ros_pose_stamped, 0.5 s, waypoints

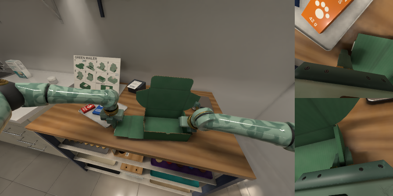R 532 -125 25, 50 16 -85, 16 -98 -9, 9. L 453 263 18, -2 7 -100, 15 -99 -7, 0. Base. Head 11 39. Camera 151 16 503, 76 14 -63, 18 -98 0
right_pose: {position: {x: 0.5320, y: -0.1254, z: 0.0252}, orientation: {x: -0.960, y: -0.064, z: -0.265, w: 0.063}}
right_gripper: {position: 0.0091}
left_pose: {position: {x: 0.4525, y: 0.2628, z: 0.0181}, orientation: {x: -0.996, y: -0.077, z: 0.009, w: 0.036}}
left_gripper: {position: 0.0000}
base: {forward: 0.0000, left: 0.0000, turn_left: 0.000}
head: {pan: 0.183, tilt: 0.680}

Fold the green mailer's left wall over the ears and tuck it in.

right_pose: {position: {x: 0.5322, y: -0.1255, z: 0.0244}, orientation: {x: -0.960, y: -0.066, z: -0.269, w: 0.050}}
right_gripper: {position: 0.0000}
left_pose: {position: {x: 0.4567, y: 0.2376, z: 0.0312}, orientation: {x: -0.991, y: -0.077, z: -0.006, w: -0.108}}
head: {pan: 0.180, tilt: 0.680}
